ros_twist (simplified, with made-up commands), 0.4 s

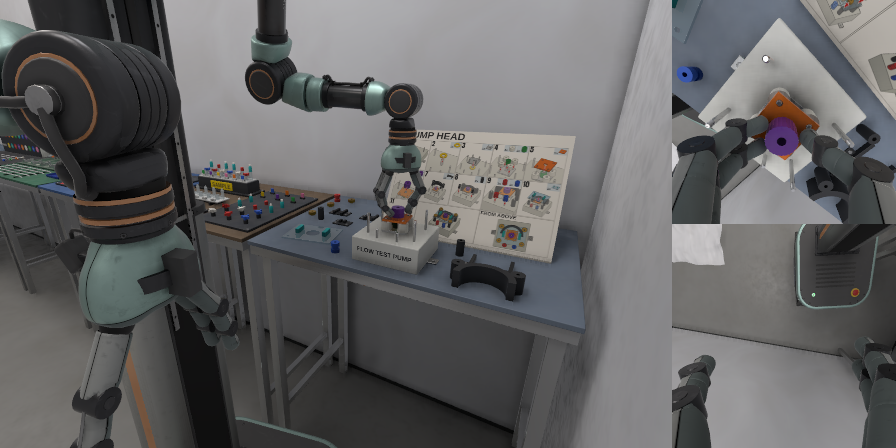R 182 -290 137, 0 0 -100, 0 100 0, 126, tips 0 -75 146, 12 74 147, -12 74 147. L 294 315 116, 0 0 -100, 89 47 0, 29, tips 0 24 145, 12 -23 146, -12 -23 146. Base. Camera 392 -471 374, -28 89 -35, 95 30 -2

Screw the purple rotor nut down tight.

right_twist: {linear: {x: 0.000, y: 0.000, z: 0.000}, angular: {x: 0.00, y: 0.00, z: 0.00}}
right_gripper: {position: 0.126}
right_thumb: {thumb_x: 0.000, thumb_y: 0.000, thumb_z: 0.000}
right_index: {index_x: 0.000, index_y: 0.000, index_z: 0.000}
right_middle: {middle_x: 0.000, middle_y: 0.000, middle_z: 0.000}
left_twist: {linear: {x: -0.003, y: 0.003, z: -0.001}, angular: {x: 0.00, y: 0.00, z: 2.06}}
left_gripper: {position: 0.030}
left_thumb: {thumb_x: 0.000, thumb_y: 0.000, thumb_z: 0.000}
left_index: {index_x: 0.000, index_y: 0.000, index_z: 0.000}
left_middle: {middle_x: 0.000, middle_y: 0.000, middle_z: 0.000}
cmd_vel: {linear: {x: 0.000, y: 0.000}, angular: {z: 0.000}}
